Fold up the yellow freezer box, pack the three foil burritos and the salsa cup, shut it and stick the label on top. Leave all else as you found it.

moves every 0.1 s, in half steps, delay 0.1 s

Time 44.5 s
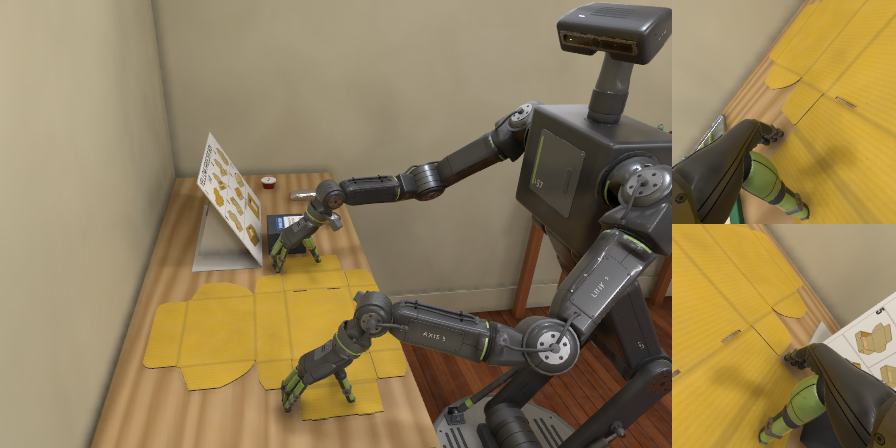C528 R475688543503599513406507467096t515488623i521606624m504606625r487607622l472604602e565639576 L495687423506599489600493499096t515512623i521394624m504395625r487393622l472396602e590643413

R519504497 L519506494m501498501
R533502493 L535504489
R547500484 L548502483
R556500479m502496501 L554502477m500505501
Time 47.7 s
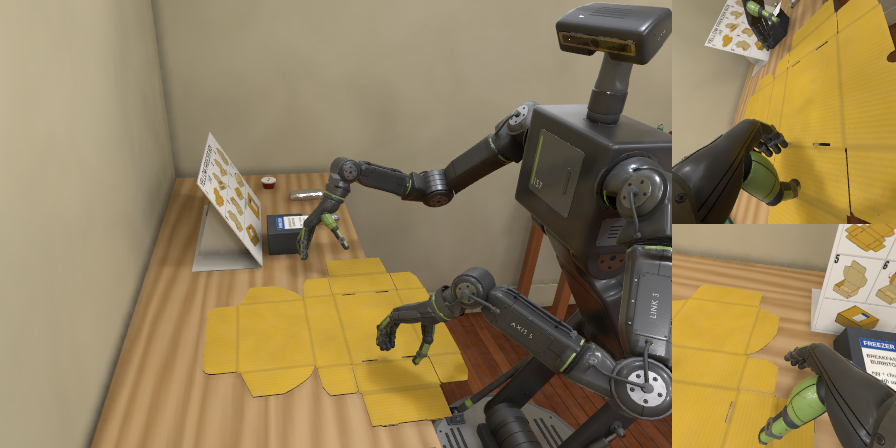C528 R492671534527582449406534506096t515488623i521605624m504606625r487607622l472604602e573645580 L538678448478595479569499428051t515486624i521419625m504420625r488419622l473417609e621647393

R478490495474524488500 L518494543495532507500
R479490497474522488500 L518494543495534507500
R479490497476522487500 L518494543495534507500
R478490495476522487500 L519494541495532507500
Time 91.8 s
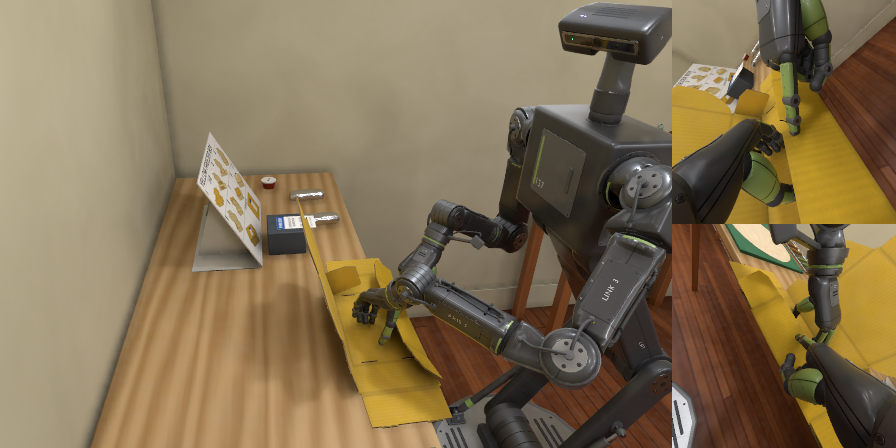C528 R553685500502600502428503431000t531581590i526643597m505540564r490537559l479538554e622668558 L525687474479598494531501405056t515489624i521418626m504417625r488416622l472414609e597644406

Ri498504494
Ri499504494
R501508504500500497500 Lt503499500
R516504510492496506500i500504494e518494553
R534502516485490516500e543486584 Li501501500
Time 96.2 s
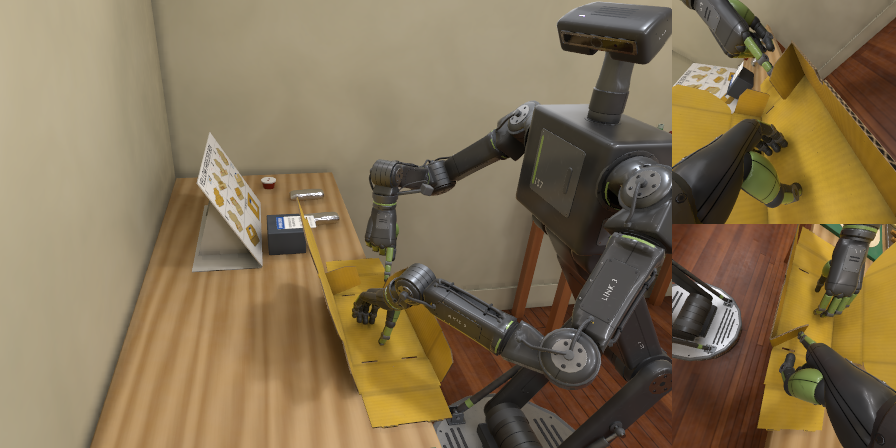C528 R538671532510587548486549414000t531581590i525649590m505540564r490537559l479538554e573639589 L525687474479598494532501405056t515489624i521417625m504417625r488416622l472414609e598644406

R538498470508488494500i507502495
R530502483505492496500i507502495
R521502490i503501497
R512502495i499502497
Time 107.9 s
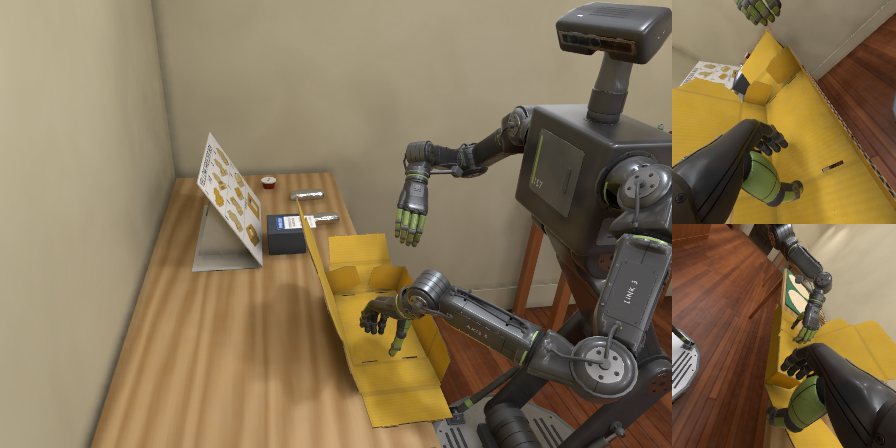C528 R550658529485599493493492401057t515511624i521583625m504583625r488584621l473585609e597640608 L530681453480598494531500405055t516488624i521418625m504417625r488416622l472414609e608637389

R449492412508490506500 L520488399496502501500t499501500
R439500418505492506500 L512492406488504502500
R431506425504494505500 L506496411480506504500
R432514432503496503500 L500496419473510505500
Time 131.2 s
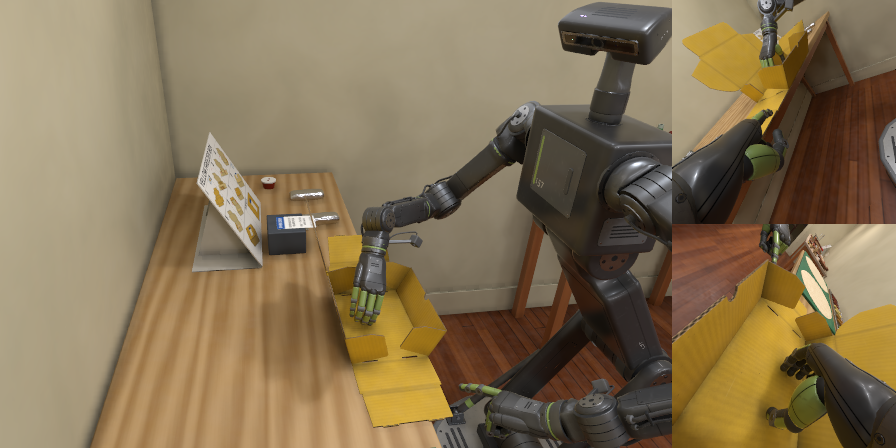C528 R521688491478598498503498400057t515511624i521583625m504582625r488584621l473585609e576651572 L579695412482597517571525434000t532419591i527357597m505460564r490462558l479463554e660610371

Rt501497501 L509548523508470512500
Ri502507500 L509556526509468513500
Rt500497501 L499550524506472510500
L483538520504478507500
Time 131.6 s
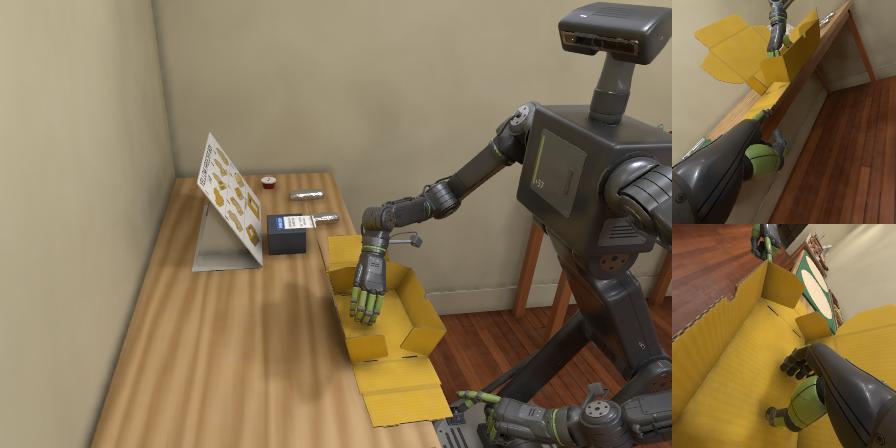C528 R521687491478598498503499400057t515511624i521583625m504582625r488584621l473585609e576650572 L580705416471594518580534451000t532419591i527357597m505460564r490462558l479463554e672627383

L463522513502486506500
L450506506503492503500
Ri502506501 L443488504501498502500
Rt501496500 L448470507499502498500
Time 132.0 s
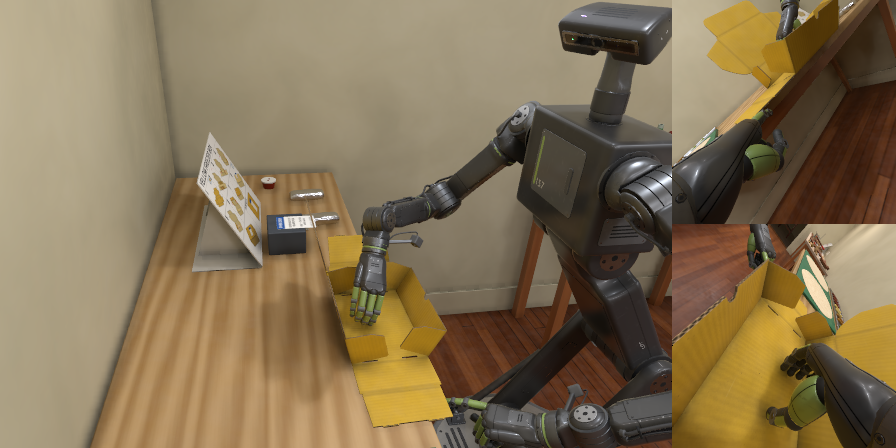C528 R521687491478598498503499400057t515511625i521583625m504582625r488584621l473585609e576650572 L571709418466593517583538460000t532419591i527357597m505460564r490462558l479463554e666633384

L455456515499506498500
L463456518499508498500
L470462520499508496500i500499499
L473466520499508496500
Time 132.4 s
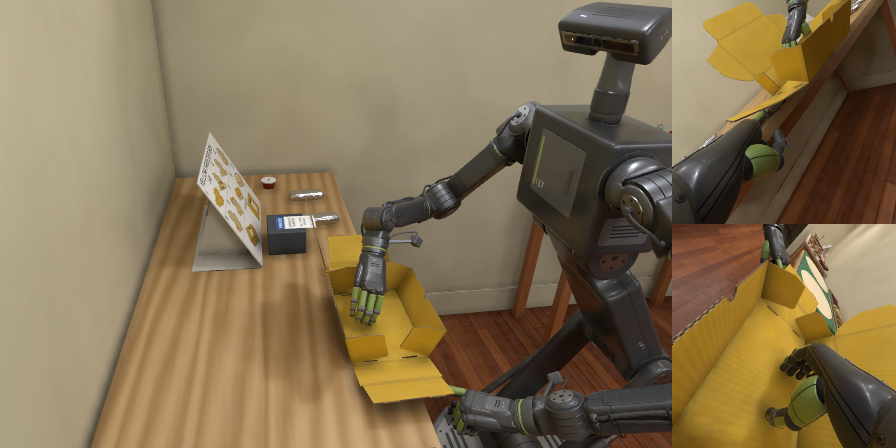C528 R521687491478598498503498400058t515510625i521583626m504582625r488584621l473585609e576650572 L562701421468593517582536455000t532419591i527357597m505460564r490462558l479463554e651622373

L474470519497510497500
Rt501498500 L476474521497510497500
L477478517496510495500i501498498
Ri501507500 L476482515496512495500i502498497
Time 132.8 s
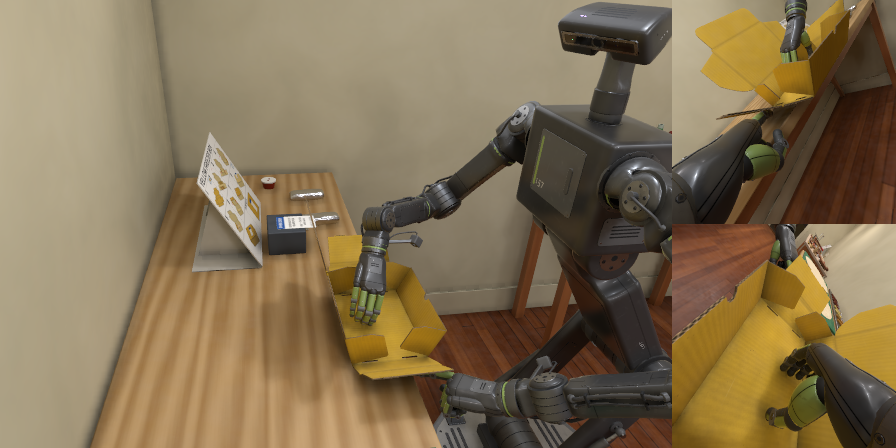C528 R521687491478598498503498400058t515510625i521583626m504582625r488584621l473585609e576650572 L557695425472594517580533450000t532419591i526357598m505460564r490462558l479463554e638613369

L476482515498512494500i503497496
L477482517498512494500i503496495
L477480517496512495500i503496495
L477478519495514497500
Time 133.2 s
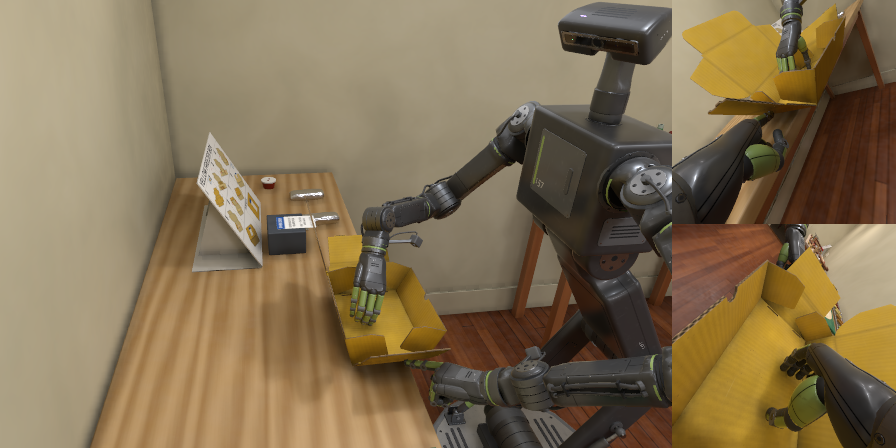C528 R521687491479598498503498400058t515510625i521583626m504582625r488584621l473585609e576650572 L554692427477596518577529443000t532419591i527358599m505460564r490462558l479463554e630608368

L477476522493516495500i501496495
L477476522495518494500i499496495
Rt501499500 L480478517495516494500i498496495
L489488509i497496494
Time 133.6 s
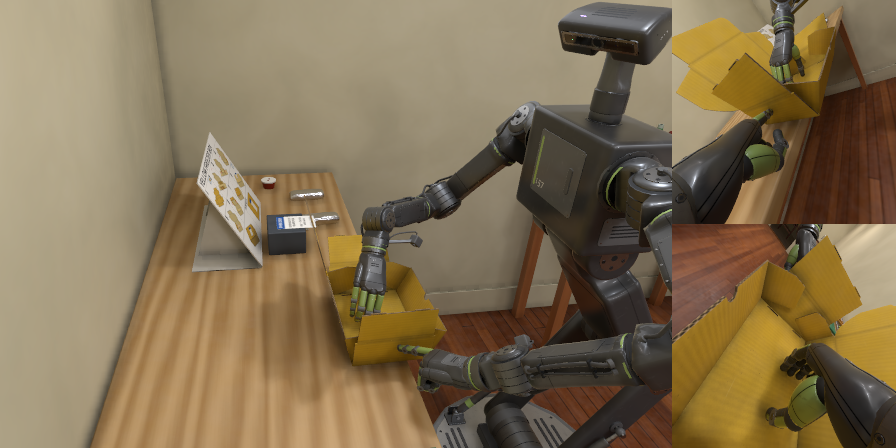C528 R521687491479598498503498400058t515510624i521583626m504582625r488584621l473585609e576650572 L549687431483597516570523433000t532419591i527355595m505460564r490462558l479463554e615597369

hold
Li501496495
Ri501506500 Li504497495
Li506497495
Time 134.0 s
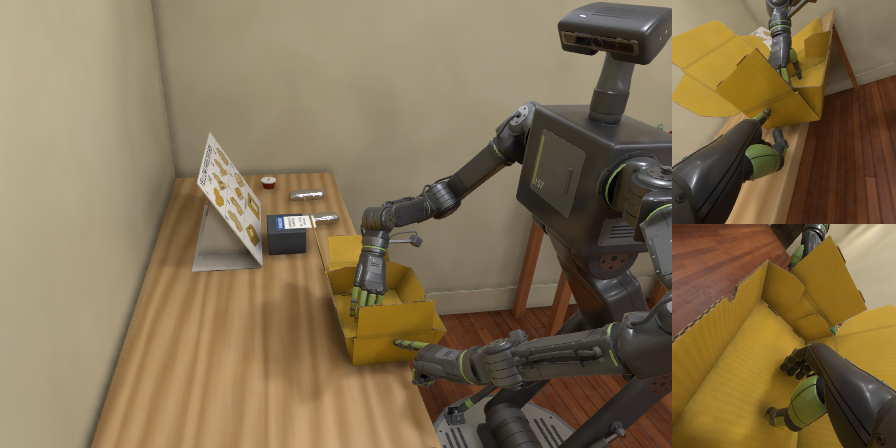C528 R521687491479598498503498400058t515510624i521583626m504582625r488584621l473585609e576650572 L548686432484598516569522431000t532419591i525353593m505460564r490462558l479463554e614596370

Li507500499
Rt501499500 Li507505505
Ri501506500 L509502498500502500500i505508510
L528510484i501508510
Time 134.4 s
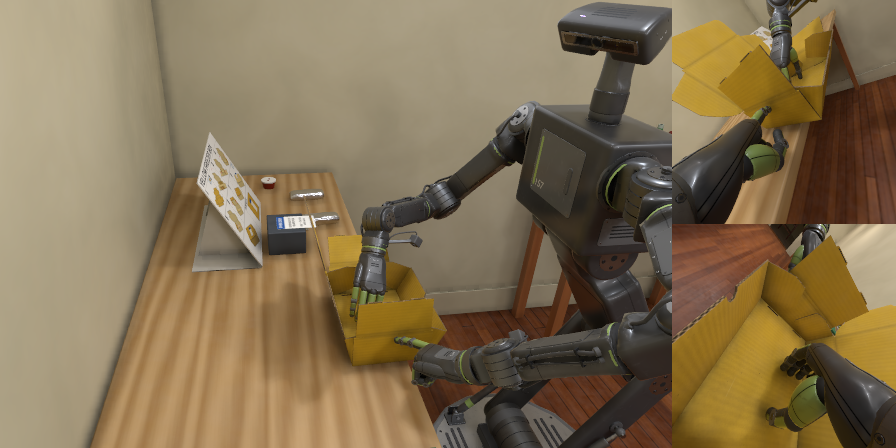C528 R521687491479598498503498400058t515510624i521583625m504582625r488584621l473585609e576650572 L548686432484597516569522431000t532419591i531355594m505460564r490462558l479463554e615596369

L546514471499504498500i496506507
L561514470i492504504e569516486
L569508470499504498500i490498497
L578500471499506498500i494494493
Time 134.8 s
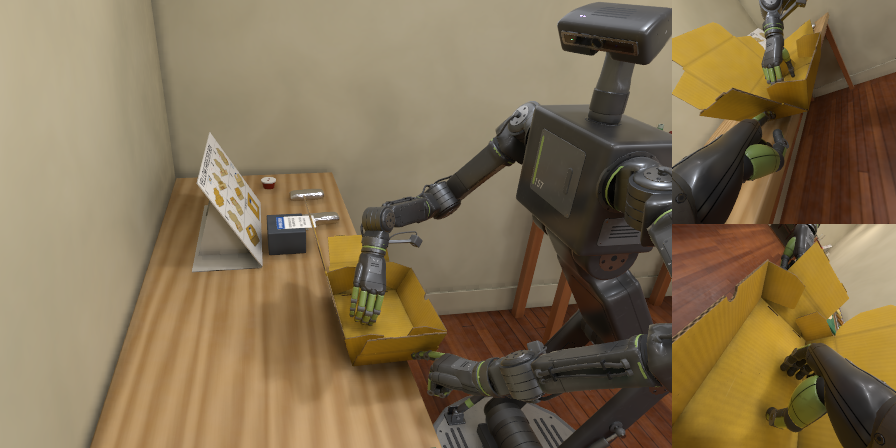C528 R521687491479598498503498400058t515510624i521583625m504582625r488584621l473585609e576651572 L560689426485598516568521430000t532419591i525363603m505460564r490462558l479463554e629599366

L573486469500508500500i502494494
L558470464501510502500i505497497
Ri501505500 L538454458503512503500
L515438450504514502500i502500500
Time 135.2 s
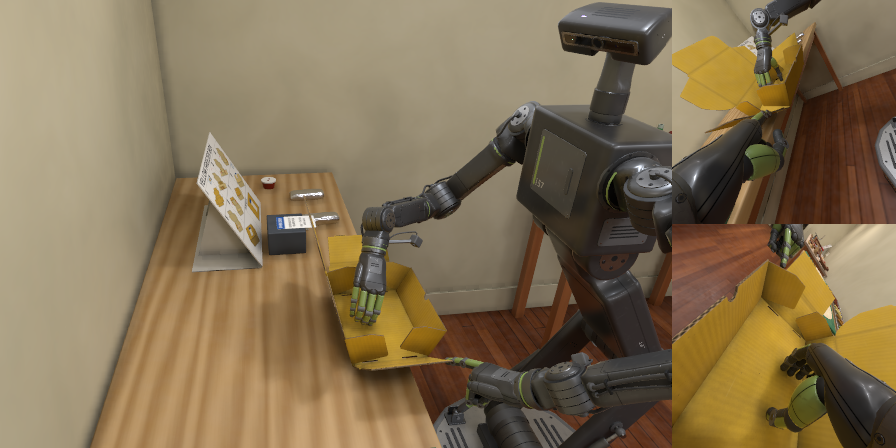C528 R521687491479598498503498400058t515510624i521583625m504582625r488584621l473585609e576651572 L574685418485597517563522425000t532419591i525357597m505460564r490462558l479463554e646594365

L501440455503514500500
L498466476
Rt502500500
hold
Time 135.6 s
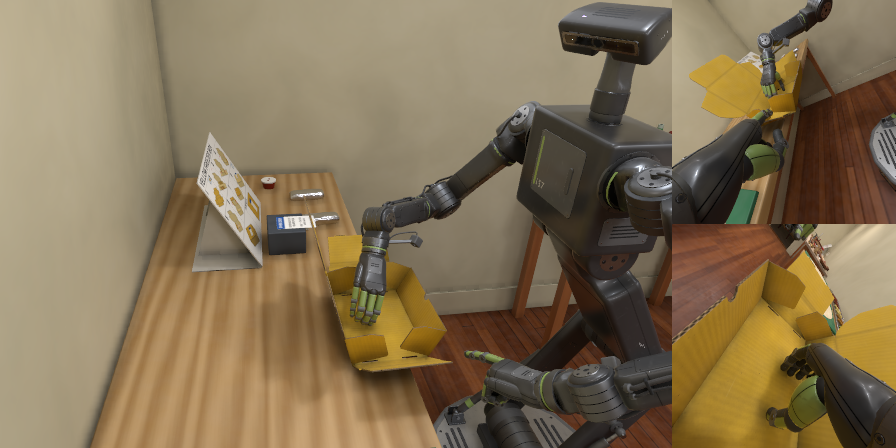C528 R521688491479598498503499400058t515510624i521583625m504582625r488584621l473585609e576651572 L576675411486597520557524421000t532419591i526356597m505460564r490462558l479463554e651590366

hold
Ri501504501
Rt502500501
L497498500
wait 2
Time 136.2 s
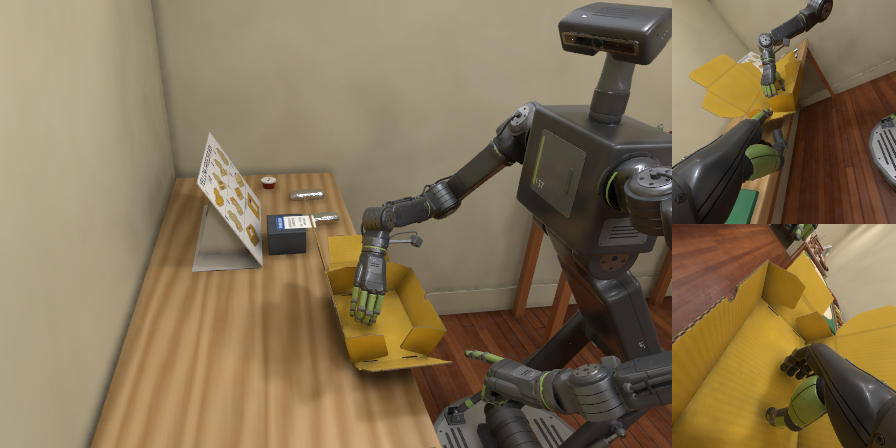C528 R521687491478598498503499400057t515511625i521583625m504582625r488584621l473585609e576651572 L575675410486597519557524421000t532419591i526356597m505460564r490462558l479463554e651590366

Le503504500
hold
Ri501504500e503504497 Le508510501
hold
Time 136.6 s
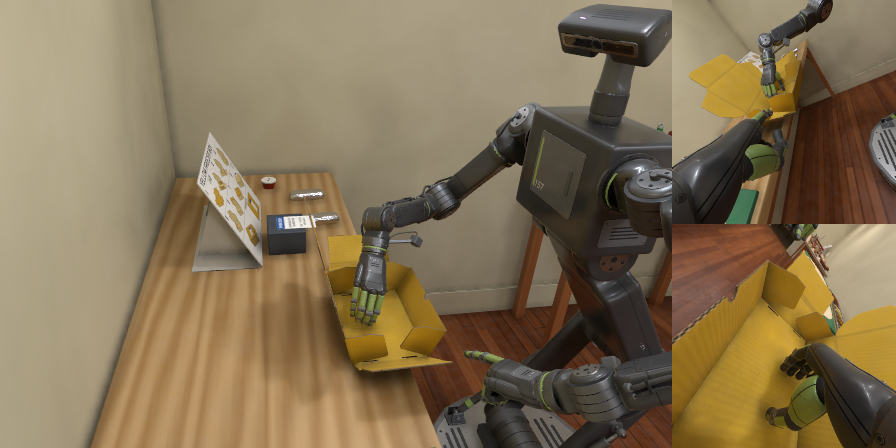C528 R521687491479598498503499400057t515511625i521583625m504582625r488584621l473585609e576651572 L576675410486597519557524421000t532419591i526356597m505460564r490462558l479463554e652591366

hold
Rt502500500e504502499 Le507508502
hold
hold
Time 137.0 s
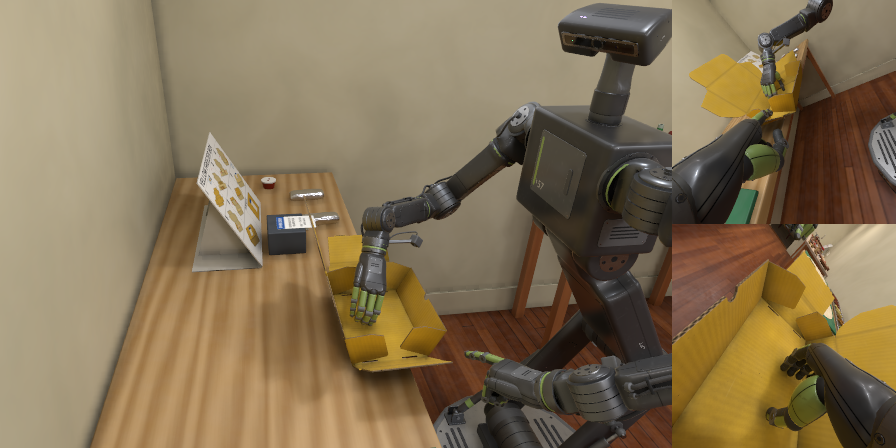C528 R521687491478598498503499400058t515510625i521583625m504582625r488584621l473585609e576651572 L575675411486597520557524421000t532419591i526356597m505460564r490462558l479463554e653593366

L500500500500500500500
hold
hold
Ri501503501 L496476529491502511500t499509511i499510510m500502510r500503509l501502507
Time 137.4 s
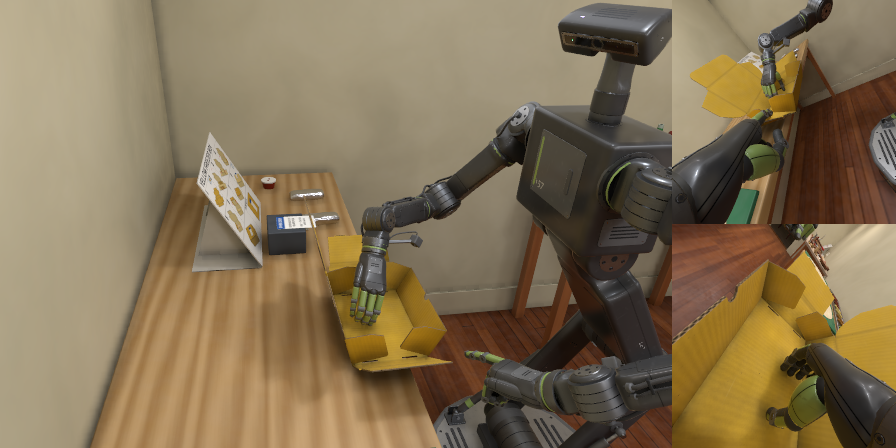C528 R521687491478598498503499400058t515510625i521583625m504582625r488584621l473585609e576651572 L575675410486597520557524421000t532419591i526356597m505460564r490462558l479463554e653593366

L495454556483504523500t489550532i495551528m499487547r499491546l501497535
L492450562481504527500t489562532i495557527m499468557r497465559l494468552
L488458554481504524500t487551519i497542514m499465542l490457543
L483468548484504521500t491527504i499523502m499476515l495465518
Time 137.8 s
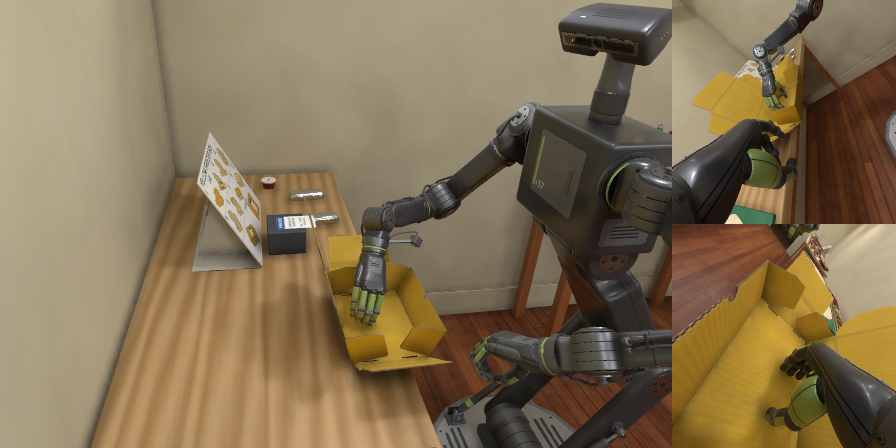C528 R521687492478598498503498400057t515511625i521583626m504582625r488584621l473585609e576651572 L574667420471595508551522417028t522467623i522407625m504442616r489445613l472450602e658592367

Rt503500500i501503500 L481478542489504518500m500487505r499487504l502482502
L480486538489504515500t497504500r500491502l501492500
L480488535490502513500
L479488537490502513500r500497501
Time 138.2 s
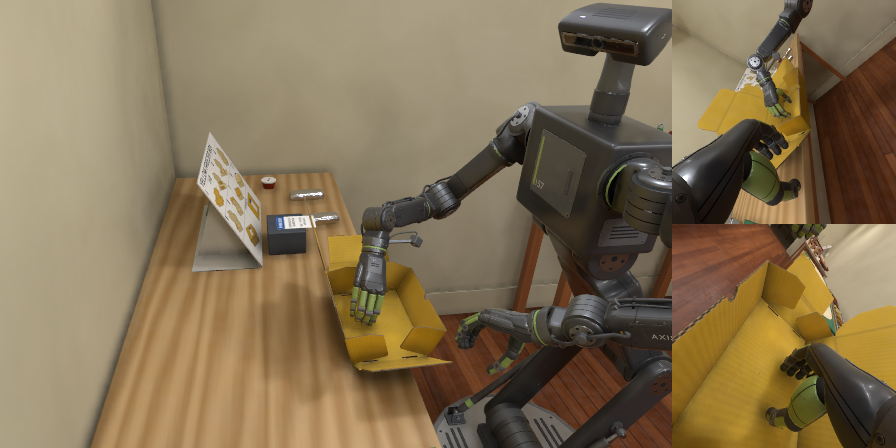C528 R521687491479598498503498400058t515510624i521583625m504582625r488584621l473585609e576651572 L569662429458591498546520414047t515484624i521421625m504422625r487422621l472420609e652592366

Rt503501500 L474492538488504513500
L470494536486504514500
Re504504499 L469492537487502516500e446514498
L462490545484502521500
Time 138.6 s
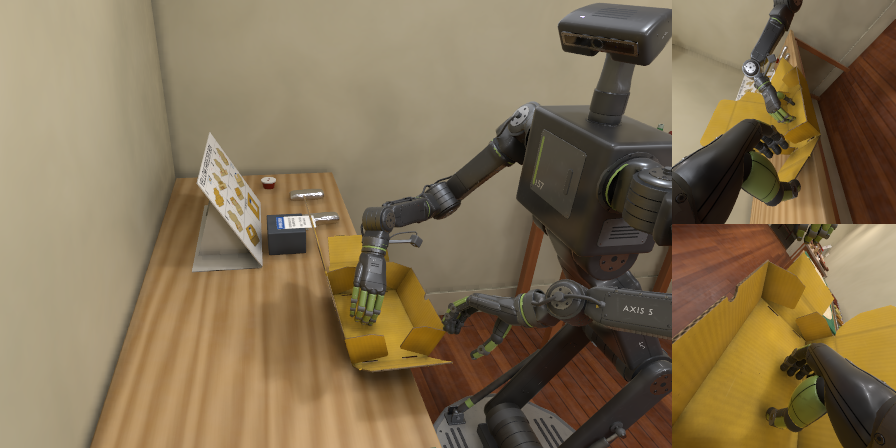C528 R521687491478598498503498400058t515510624i521583625m504582625r488584621l473585609e576651572 L562660437448585491542516411048t515484624i521421625m504422625r487421622l472419609e640593365

L453490556479504525500
L444492555478504529500
L444502548478504529500
Ri501502500 L443512535479504528500
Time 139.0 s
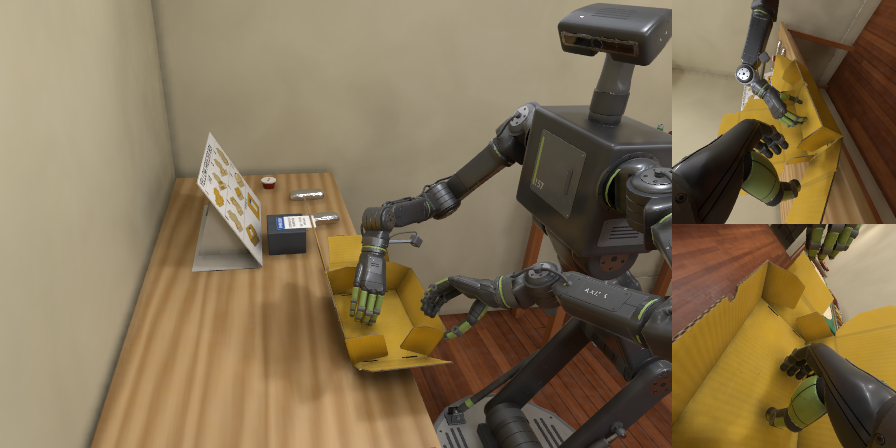C528 R521687491479598498503498400058t515510624i521583625m504582625r488584621l473585609e576651572 L550659447432570479537510408048t515484624i521421625m504422625r487421622l472419609e620602369

L438520526478506529500e432540531
L440526519478506529500e442536531
L443528517479504525500
L461536510486502517500
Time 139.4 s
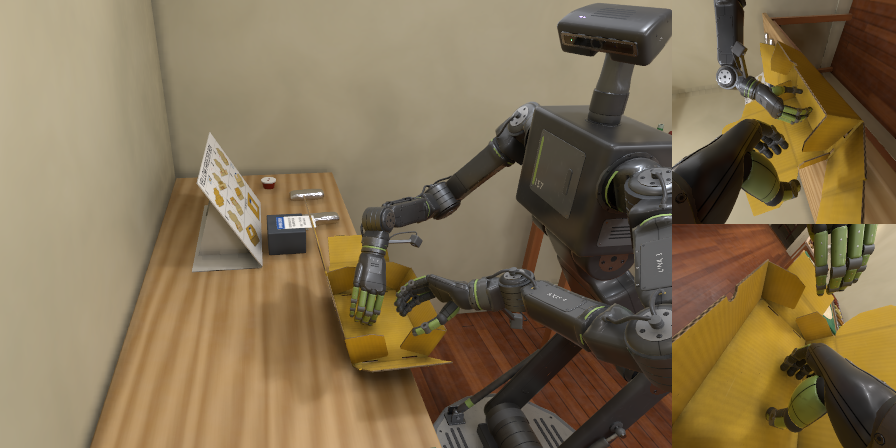C528 R521687491479598498503499400058t515510624i521583625m504582625r488584621l473585609e576651572 L537663451418550472533501406048t515484624i521421625m504422625r487421622l472419609e606611375

L484542503
L497546500
L497544500
Rt502502501i500501501 L498530501
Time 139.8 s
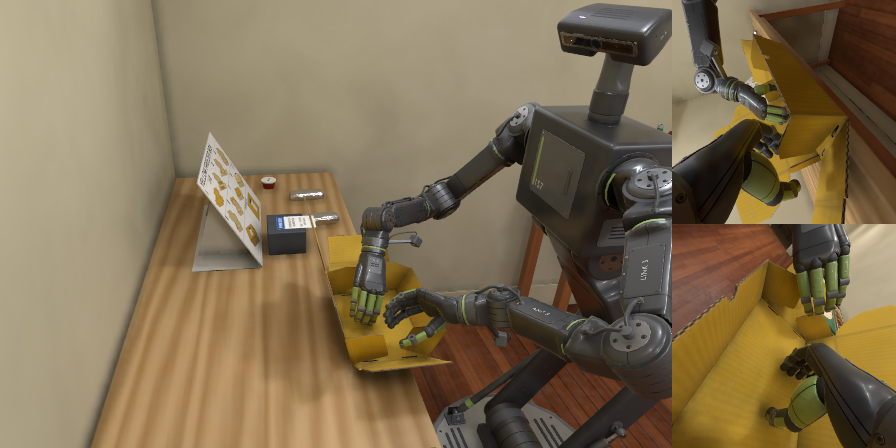C528 R521687491479598498503499400058t515510624i521583625m504582625r488584621l473585609e576651572 L534673452416547471533500405048t515484624i521421625m504422625r487421622l472419609e606617378

L500510500
hold
hold
hold
hold
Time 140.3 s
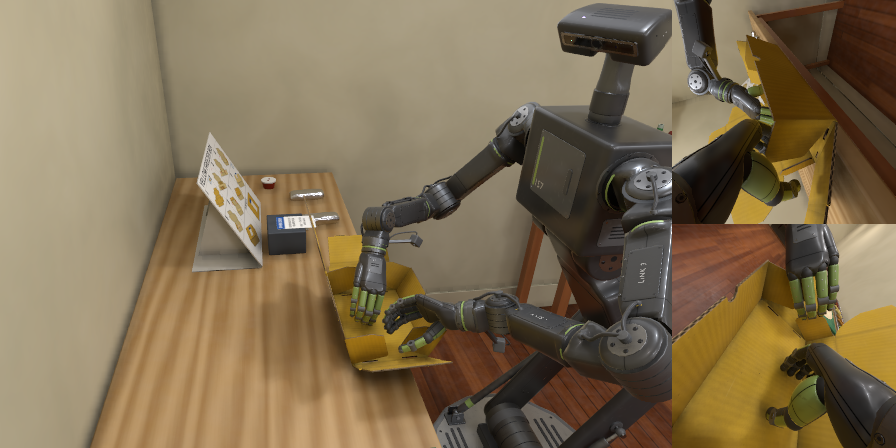C528 R521687491479598498503499400057t515511625i521583626m504582625r488584621l473585609e576651572 L534674452416547471533500405048t515484624i521421625m504422625r487421622l472419609e606618378

hold
Rt503502500
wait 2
Rt502502499 L497510500
Ri501501500 L496520498
L493522501
L488516502
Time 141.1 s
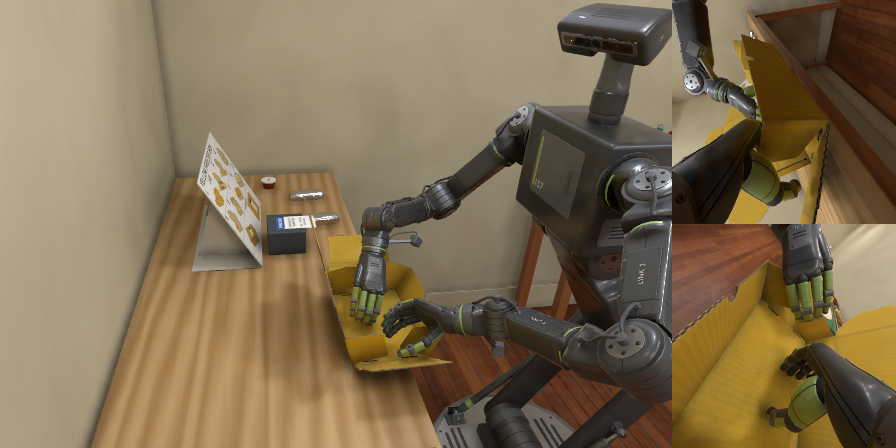C528 R521688491479598497503498400057t515511624i521583625m504582625r488584621l473585609e576651572 L533677451416547471533500405048t515484624i521421625m504422625r487421622l472419609e606620379

L484512503
Rt502502501 L480508501
L479506502e484498509
L476506502
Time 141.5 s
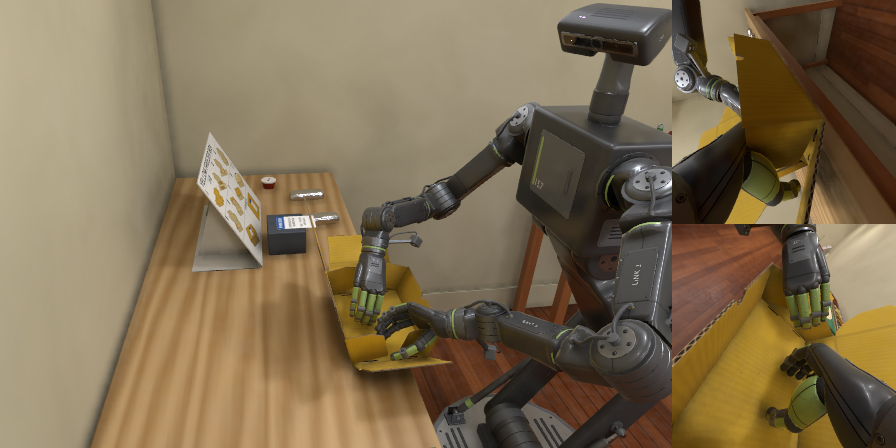C528 R521687491479598498503498400057t515511624i521583625m504582625r488584621l473585609e576651572 L529679452416547471533500405048t515484624i521421625m504422625r487421622l472419609e603621381

Ri501500501 L476508502
L476510499
L480508498
L483508499
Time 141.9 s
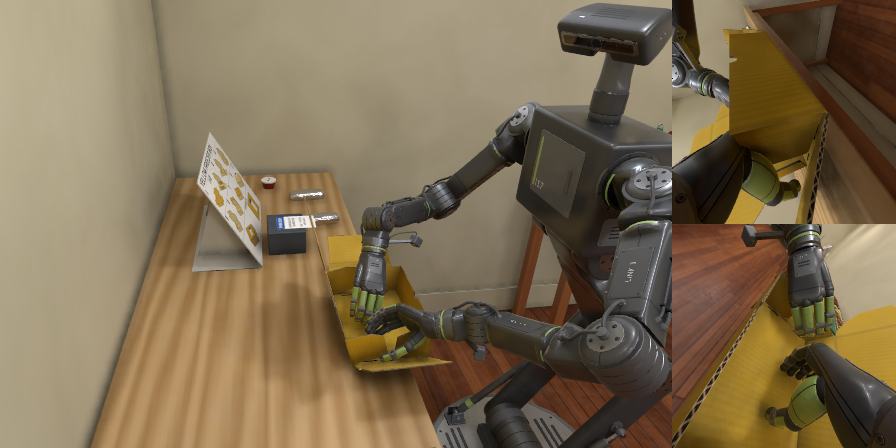C528 R521687491479598498503498400057t515511624i521583626m504582625r488584621l473585609e576651572 L524681452417548472533500405048t515484624i521421625m504422625r487421622l472419609e600621383

L490506498
hold
L500502500
hold
Lt500495500i500505500m500505500r500505500l500504500
hold
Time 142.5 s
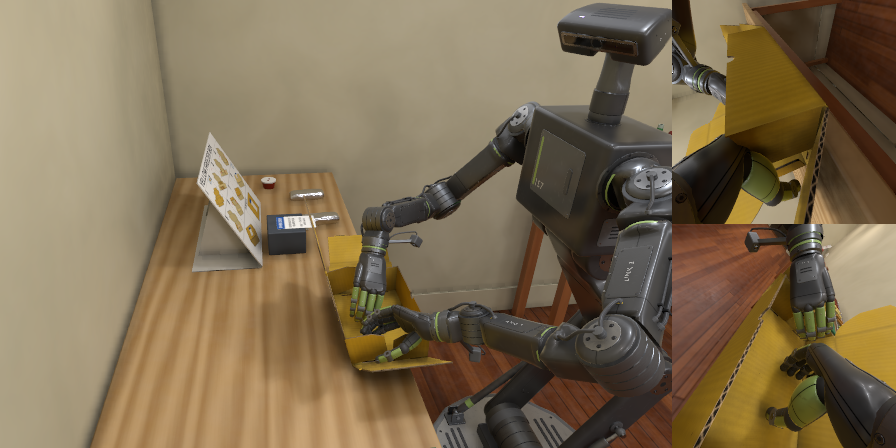C528 R521687491479598498503498400057t515511624i521583626m504582625r488584621l473585609e576651572 L523681452417548471533500405047t515484624i521422625m504422625r487421622l472419609e600621383

Ri500500499 Lt500495500m500505500r500505500l500504500
Lt500496500i500504500m500505500r500505500l500504500
Lt500496500i500504500m500505500r500505500l501504500
Ri500500501 Li500504500m500505500r500505500l501504500
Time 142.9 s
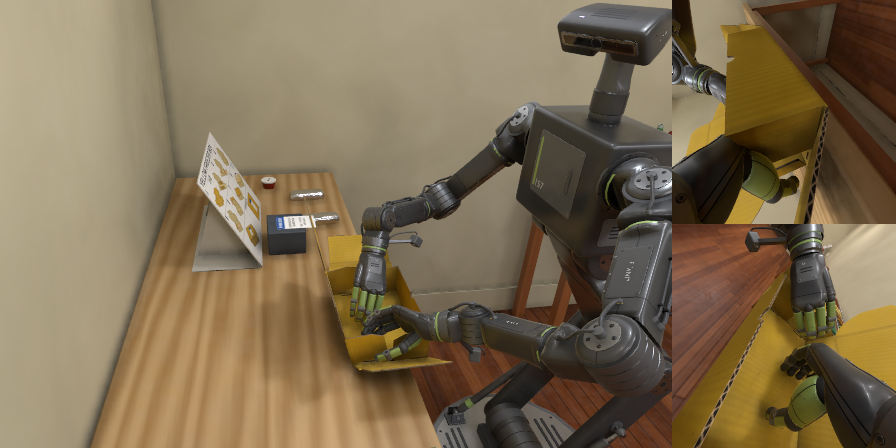C528 R521688491479598499503499400057t515511624i521583625m504582625r488584621l473585609e576651572 L523681451417547471533500405035t515478624i521428625m504429625r487428622l472425609e600621383

Lt500496500i500504500m500505500r500506500l500505500
Ri501499501 Lt500496500i500504500m500505500r500506500
Lt500501500i500504500m500505500r500506500l500505500
Li500504500m500505500r500506500l500505500
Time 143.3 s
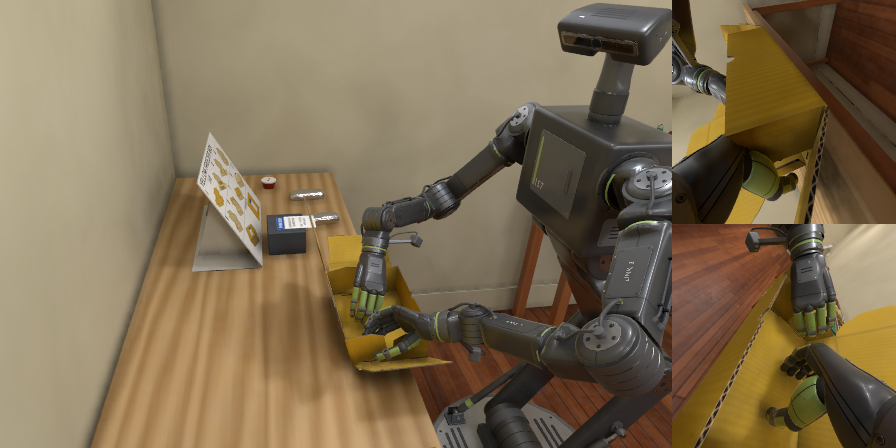C528 R521687491479598498503499400057t515511624i521583625m504582625r488584621l473585609e576651572 L522681452417547471533500405025t515474624i521433625m504436625r487435622l472430609e600621383

Li500504500m500505500r500506500l500506500
Li500504500m500505500r500506500l500506500
Li500504500m500505500r500506500l500506500
Li500504500m500505500r500506500l500506500
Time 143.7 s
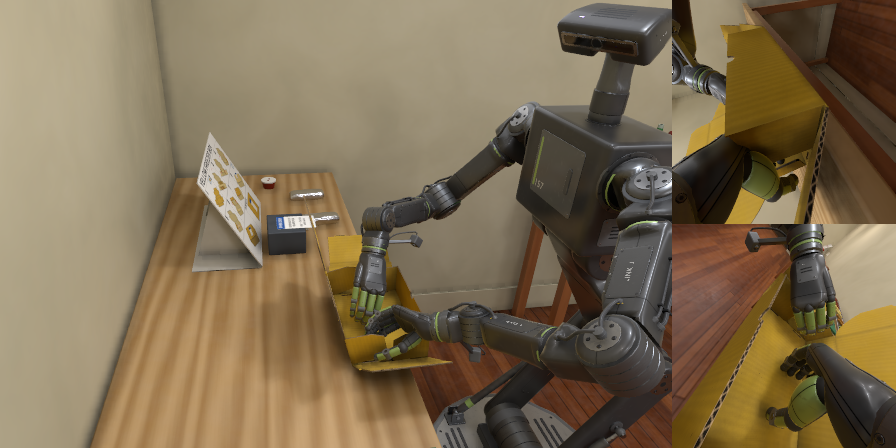C528 R521687491479598498503499400057t515511624i521583625m504582625r488584621l473585609e576651572 L523681452417547471533500405023t515477624i521437625m504441625r487442622l472437610e600621383

Li500504500m500505500r500505500l500506500
Li500504500m500505500l501506500
Li500505500m500504500
Li500505500
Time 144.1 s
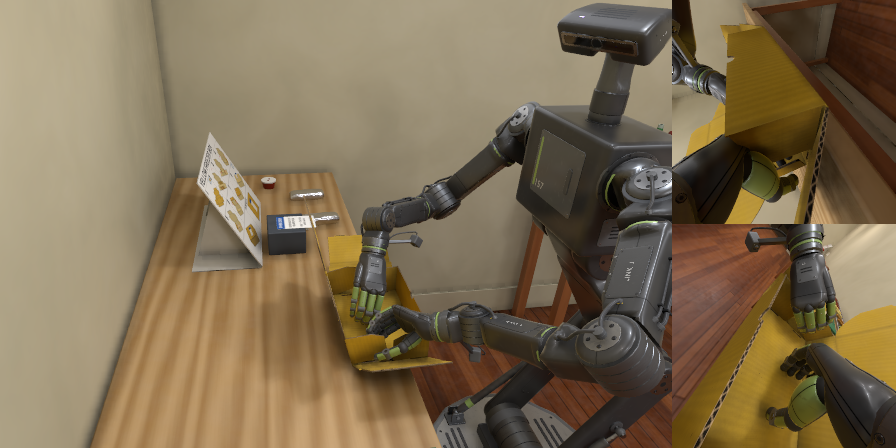C528 R521687491479598498503499400057t515511624i521583625m504582625r488584621l473585609e576651572 L523681452417548471533500405017t515477624i521442625m504447626r487448622l472444610e600621383

Li500505500
Lt500495500i500501500
Lt501490499i500502499m500502499
Lt501488499i500503499m500504499r500504500l500502500
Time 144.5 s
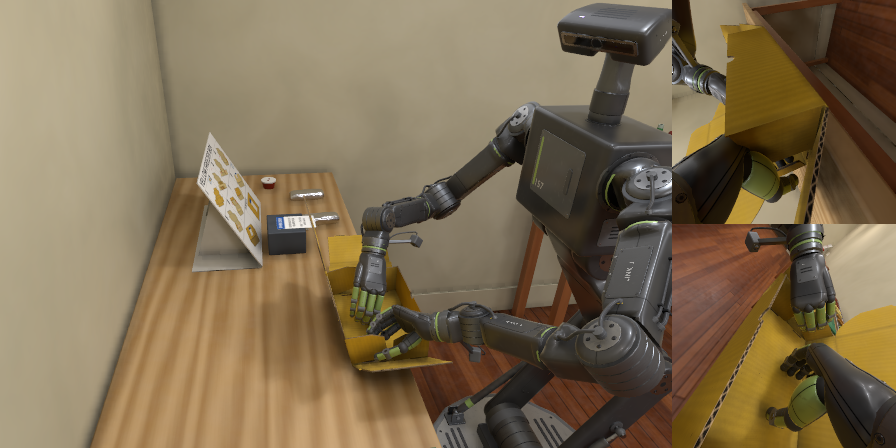C528 R521687491479598498503499400057t515511624i521583625m504582625r488584621l473585609e576651572 L523681452417547471533500405011t515474624i521447625m504450626r487449622l473447610e600621383

Lt500491498l500505500
Ri501499501 Li500503499m500504499
Lt500494499i500503500m500504499r501503499
hold
